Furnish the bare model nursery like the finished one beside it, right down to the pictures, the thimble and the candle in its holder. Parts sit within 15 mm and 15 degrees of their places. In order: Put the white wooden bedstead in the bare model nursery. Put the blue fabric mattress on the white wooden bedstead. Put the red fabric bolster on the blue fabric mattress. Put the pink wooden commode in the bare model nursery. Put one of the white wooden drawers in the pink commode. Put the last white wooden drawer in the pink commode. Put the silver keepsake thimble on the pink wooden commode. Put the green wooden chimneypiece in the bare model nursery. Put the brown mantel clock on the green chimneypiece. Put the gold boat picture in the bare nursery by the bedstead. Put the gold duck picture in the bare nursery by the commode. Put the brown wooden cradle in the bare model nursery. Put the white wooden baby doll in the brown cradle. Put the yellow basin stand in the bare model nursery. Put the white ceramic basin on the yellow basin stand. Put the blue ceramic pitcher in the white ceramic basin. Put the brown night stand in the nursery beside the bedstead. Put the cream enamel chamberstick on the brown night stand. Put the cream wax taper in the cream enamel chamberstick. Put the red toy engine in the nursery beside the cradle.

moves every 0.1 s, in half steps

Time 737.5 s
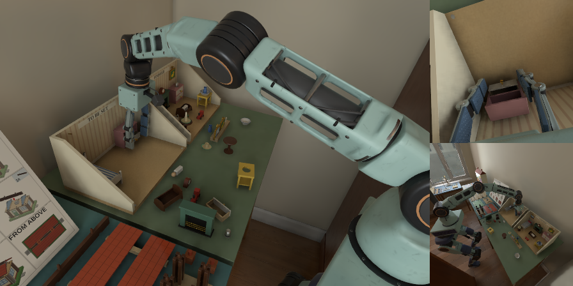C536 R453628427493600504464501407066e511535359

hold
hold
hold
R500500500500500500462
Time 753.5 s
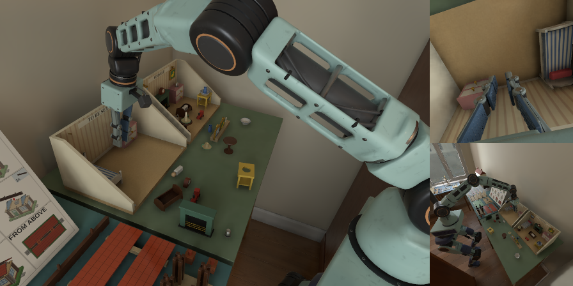C536 R443620412486599507464501407020e509526344

R460514513500500504500
R477508512
R489502505
hold
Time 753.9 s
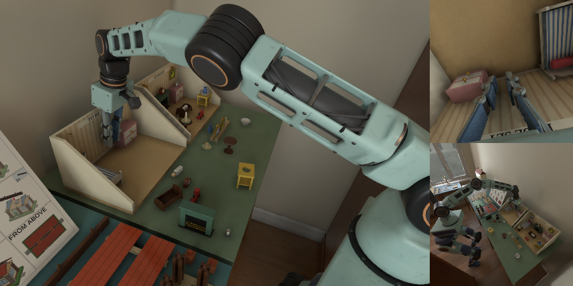C536 R437622414484599507464501407020e507532348

R500500500
hold
hold
R501500502
R501500506
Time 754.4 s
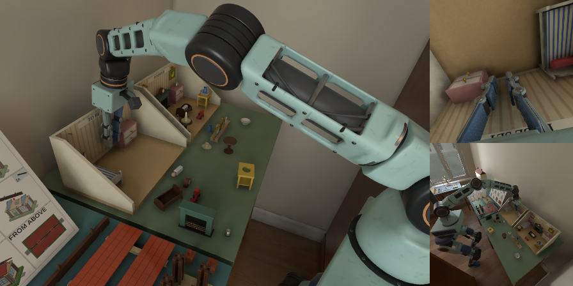C536 R437622415484598507464500407020e507532348

R504500512
R507500514
R507498514501498502500
R505500515
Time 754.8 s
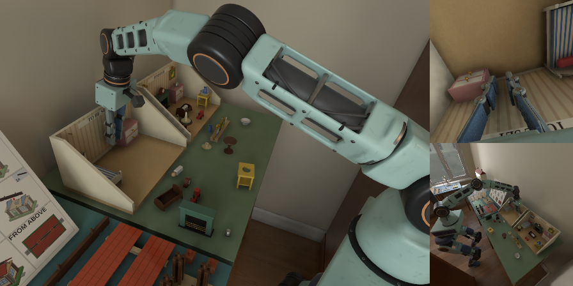C536 R438622418483598507465501406020e508532350

R504500512500500500500
hold
R501500502
hold
hold
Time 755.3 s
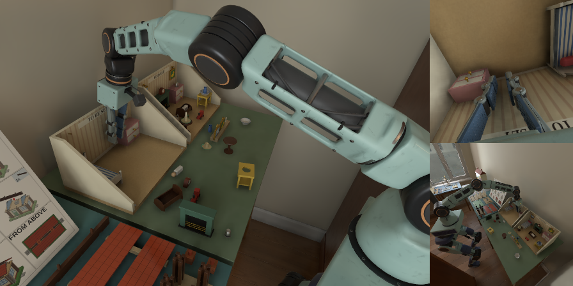C536 R439622419484598507465501407020e508533352

hold
R503494492
R509486482
R527478473
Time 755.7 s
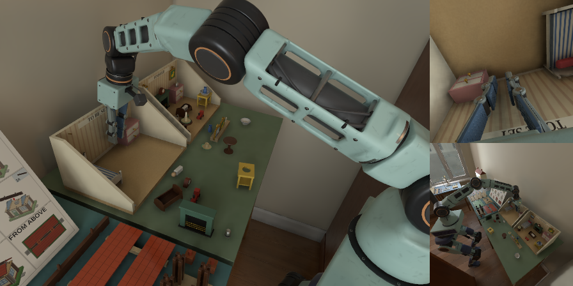C536 R440620416483598507465500406020e509530350

R547476465
R566472454499500498500e522420445
R577470444498500496500e528420439
R583472438499500494500
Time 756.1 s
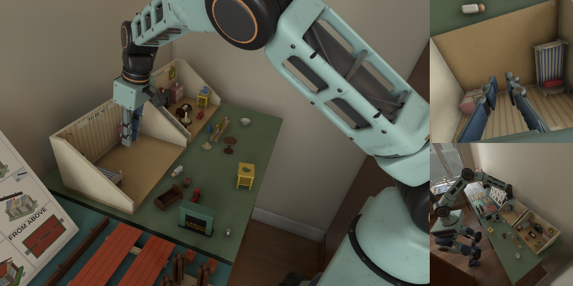C536 R453615408484598507464500407020e514513338

R584476436497500490500
R582480432496500487500
R584484431493500486500
R583488430493500486500e535458454
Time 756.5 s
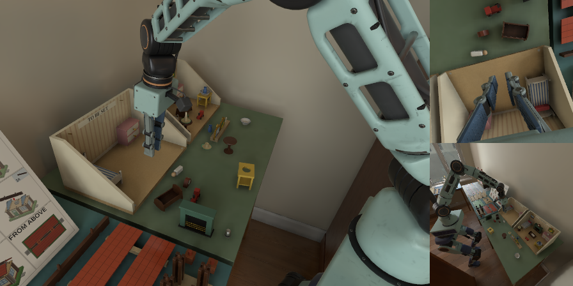C536 R474610391491600503465500406020e523499327

R584492431495500485512e534462452
R583496430495500485500e535466458
R583498430495500485500
R582498430495500485500
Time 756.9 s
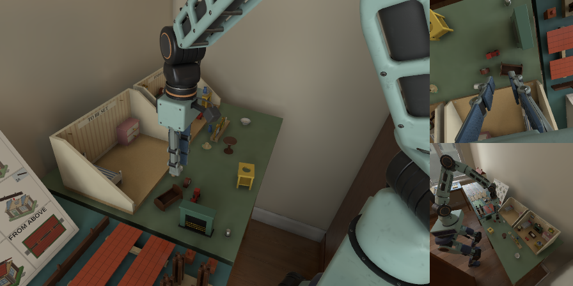C536 R492610375501600500465500406032e532490318

R579500429495500485500
R581506429495502485500
R581512429495502485500e534480470
R576518433496500487500e527486473
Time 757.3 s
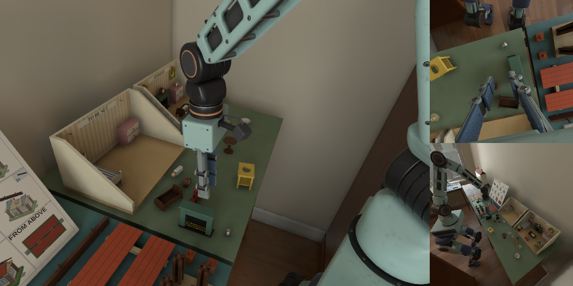C536 R509612359510599496464500407032e542484312

R569526437496500488500
R551538454496500491500
R533546472
R516540488498500496500
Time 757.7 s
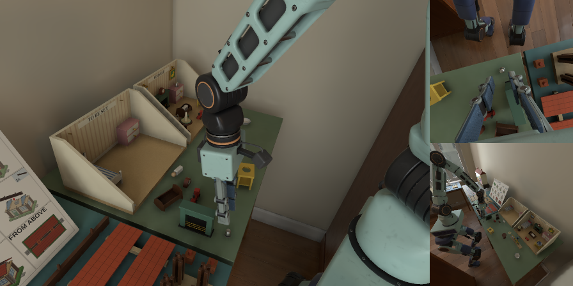C536 R519620351515599494465500406032e543483309

R506526495
R500514500
hold
hold
hold
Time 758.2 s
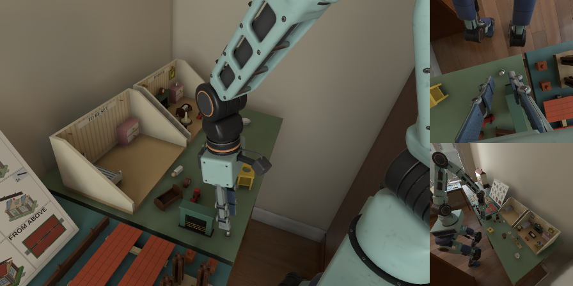C536 R520623350516599494465500406032e540485310

R500506500
R502516499
R503528496
R503538496500502500500
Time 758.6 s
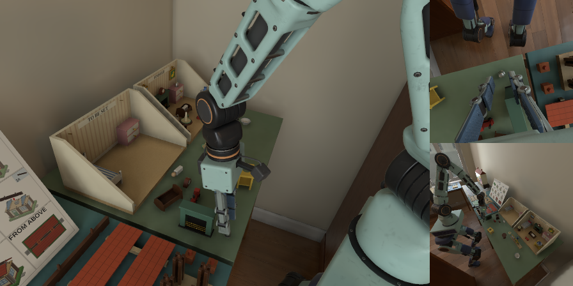C536 R520627350516599494465500407032e537487310

R504538498
R504532498
R504524498e480516501
R500514500e487512500
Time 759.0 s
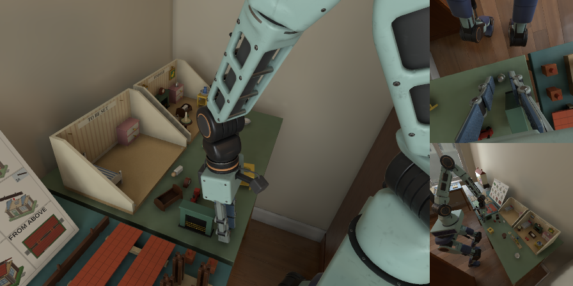C536 R521634350516599494464500407032e531491312

R500506500
hold
hold
R500500500500500500477
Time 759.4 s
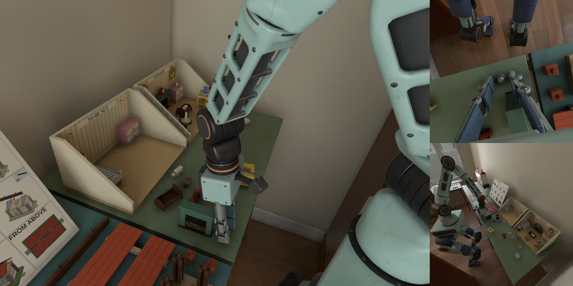C536 R521634350516599494464500407032e531491312

hold
hold
hold
hold
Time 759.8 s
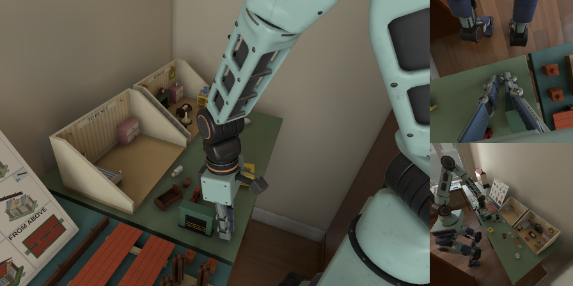C536 R521634350516599494464500407013e531491312

hold
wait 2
R500486500
R500466500
R498436505
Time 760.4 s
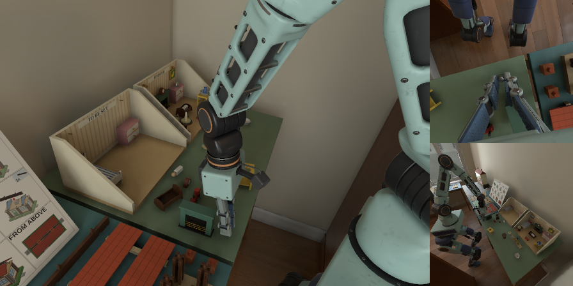C536 R521629350516599494464500407013e533489311

R495414516502506499500
R491406531504530500500
R485408546510554502500e548476489
R479422557511568504500e521490489
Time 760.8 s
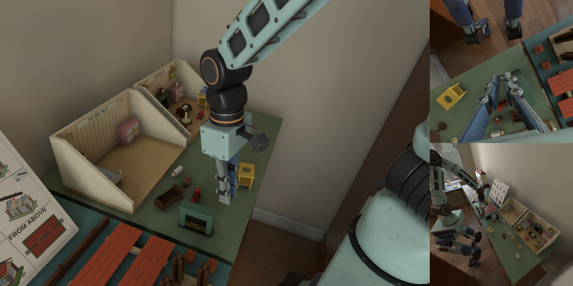C536 R518609358512599495440503420013e547481309

R476440563511572504500
R473458567511572504500
R472470565509570504500
R470478566507572505500
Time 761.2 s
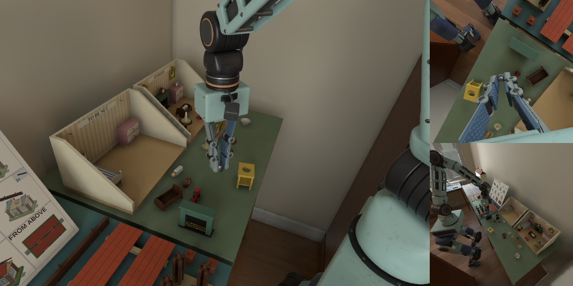C536 R512600372507600496407505463013e544483309

R469484564507570505500
R469488563505570506500e450532507
R467490559505570506500e449536510
R465494560504572507500e450536516
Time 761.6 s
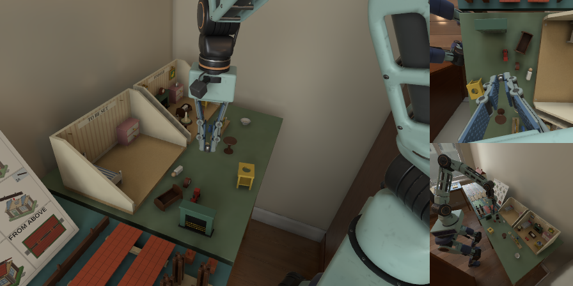C536 R505598385501600497401501516013e533490311

R464498558502572508500
R461500557502570508500
R461502557502570508500
R457504557500572509500
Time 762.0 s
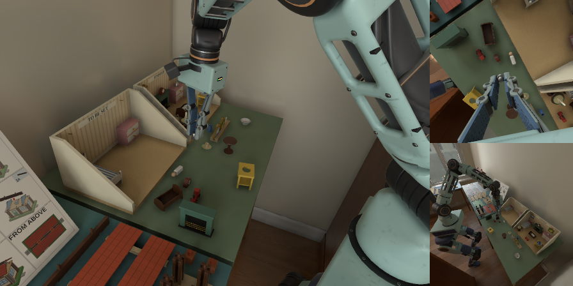C536 R498598396495600499420497559013e523498317

R454506556498570510500e461546533
R451508558497570508500e460550536
R448510557496570509500e466548539
R440512559494572510500e470548544
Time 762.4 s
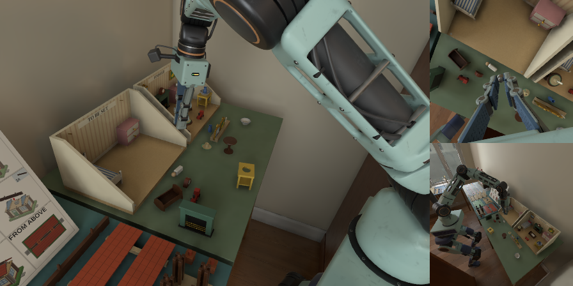C536 R486599410488599500468496595013e514509325

R433514558494570510500e472552547
R421518562496560509500e474558555
R409522563496548509500e479564566
R399526562496528506500e487570573
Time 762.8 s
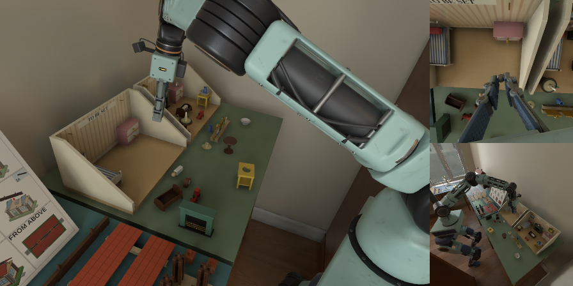C536 R468603424484599501509500600013e508522338

R398526555500510504500e495572580
R406522545
R423518534
R446512522
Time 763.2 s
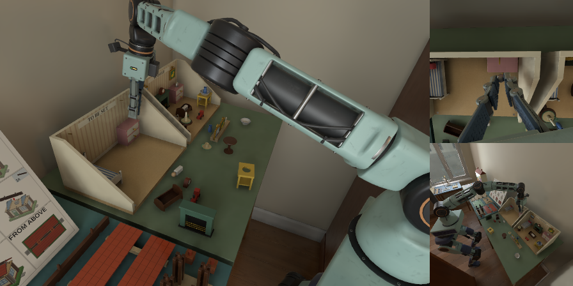C536 R449608432484599501511500599013e509538356

R467506514
R485500505
R494500501
hold
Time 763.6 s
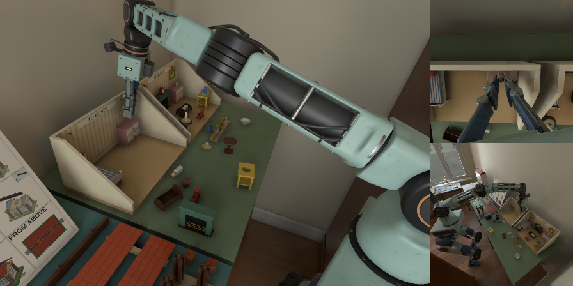C536 R446609433482598502510500599013e511541361

hold
R500504500
R500508500
R500518500
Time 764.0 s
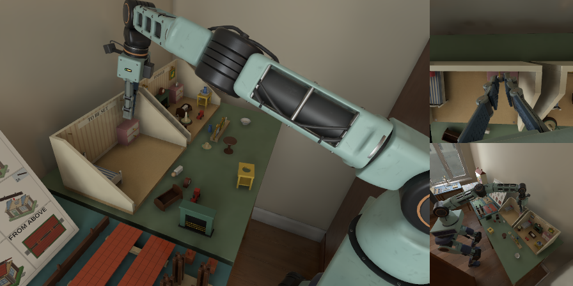C536 R446610433482598502510500599013e510542361

R500524500
R500522500
R500518500
R500514500
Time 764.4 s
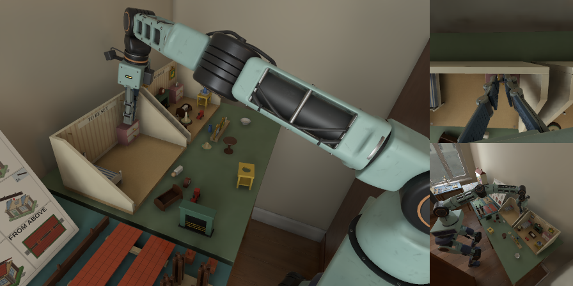C536 R446614433483598502510500599013e510544361

R500510500500500500510
hold
hold
hold
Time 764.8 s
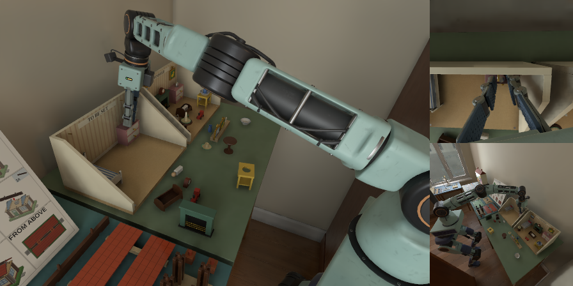C536 R446616433483598502510500599024e510544361

hold
hold
R500486500
R504472498
R512460488502494499500
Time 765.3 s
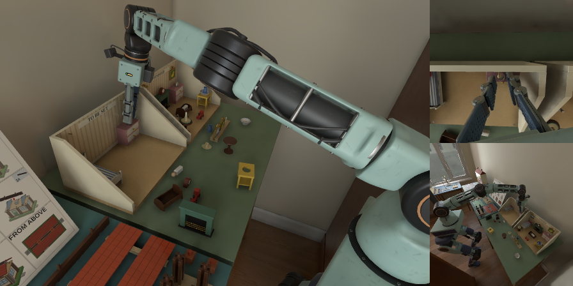C536 R447612433482598502510500600024e510542360

R521456474504488498500
R533458450506480495500e480444414
R548468429508474494500e479438390
R553478418509468491500e489438387
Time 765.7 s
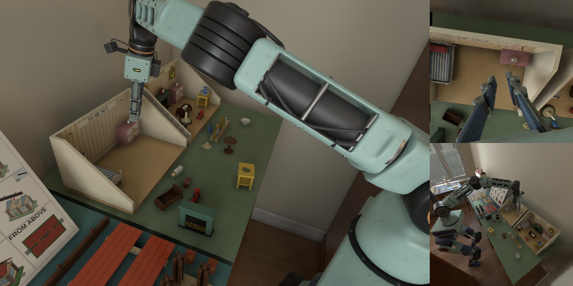C536 R453604423484599504496495600024e506530343

R556482419508466489500e499442395
R551488423508464489500e506452408
R548492427508464489500e512458416
R548494427507464487500e516462420
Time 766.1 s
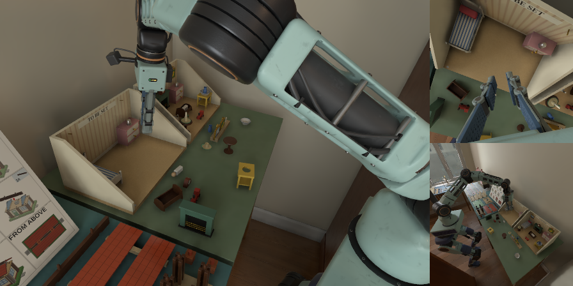C536 R466601404489599508467489594024e508518322

R546494430505466488500e520466428
R545496433505464488500e523466430
R545498433505464488540e527468433
R545500433505466488540e531470436
